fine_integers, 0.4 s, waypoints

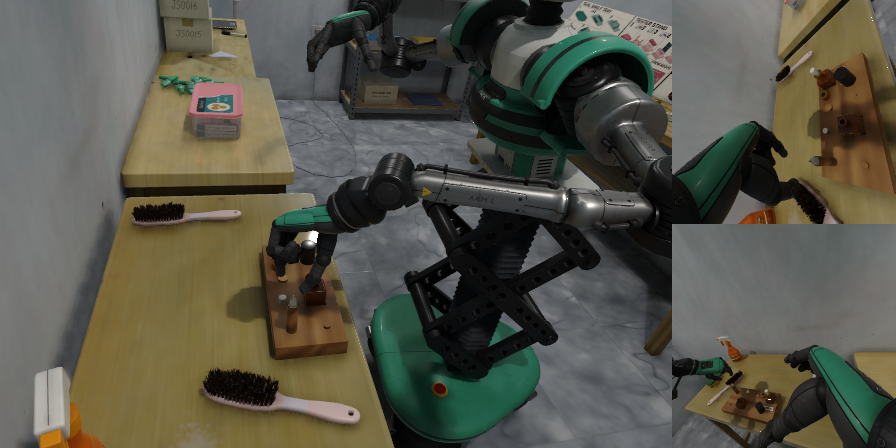R 426 -27 359, -1 78 -62, 100 6 6, 96, tips 15 -12 123, 21 106 124, 4 106 125, -13 107 122, -28 104 102. L 534 380 155, 27 26 -93, -67 74 1, 21, tips 15 -21 124, 16 -70 125, 6 -43 74, -10 -40 66, -21 -39 60. Camera 574 903 614, -15 -81 -56, -99 11 10
42614,-2713,35869,-16112,-17691,-8482,9600,1493,-1201,12307,2112,10563,12425,394,10632,12533,-1255,10667,12163,-2812,10436,10223,53369,38042,15514,-10032,25950,2049,2129,1514,-2055,12442,1558,-7029,12531,584,-4340,7398,-1010,-4022,6632,-2146,-3937,5966

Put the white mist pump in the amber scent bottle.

42616,-2722,35834,-16103,-17687,-8487,9600,1492,-1200,12307,2112,10562,12425,393,10631,12533,-1256,10666,12164,-2813,10435,10223,53402,38043,14644,-10020,25915,2056,1124,1522,-2893,12398,1504,-6361,12483,579,-4352,7403,-1012,-4029,6574,-2102,-3907,6025
